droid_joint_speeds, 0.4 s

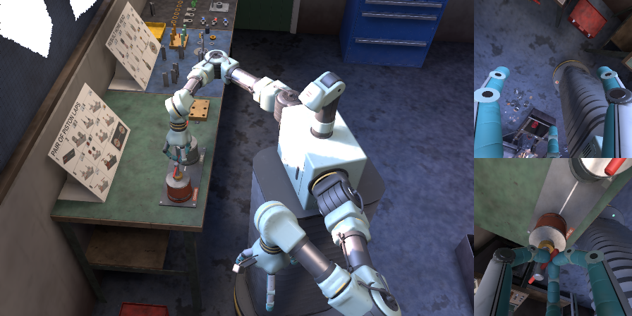R joints 89 64 -91 118 119 -92 -77, 440 -279 164, 8 19 -98, -93 37 0, 3, tips 0 -13 132, 5 5 132, -7 5 131. L joints 137 73 -99 122 -117 147 -49, 305 368 385, 0 0 -100, 72 -70 0, 142, tips 0 82 147, 71 -41 147, -71 -41 147. Torso joints 387. Base. Camera 533 850 1390, -19 -65 -73, -97 25 2

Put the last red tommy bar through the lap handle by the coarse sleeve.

[0.00, 0.00, 0.00, 0.00, 0.00, 0.00, 0.00, 0.92, 0.000, -0.026, 0.007, 0.025, 0.013, 0.010, -0.025, 0.017, 0.010, 0.00, 0.00, 0.00, 0.00, 0.00, 0.00, 0.00, 0.00, 0.000, 0.000, 0.000, 0.000, 0.000, 0.000, 0.000, 0.000, 0.000, 0.000, 0.000, 0.000, 0.000]
